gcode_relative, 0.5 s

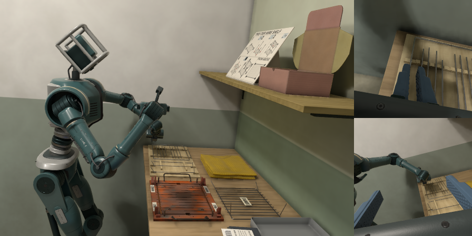R 417 -148 442, -1 100 -9, 100 1 0, 110. L 441 450 101, -3 75 -66, 100 4 -1, 12. Base. Camera 408 -1504 691, 9 97 -21, 99 -7 9

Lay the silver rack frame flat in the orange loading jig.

T2 G91 G1 X0.4 Y-12.6 Z-56.6 A-5.7 B-0.4 C0.2 S12.3
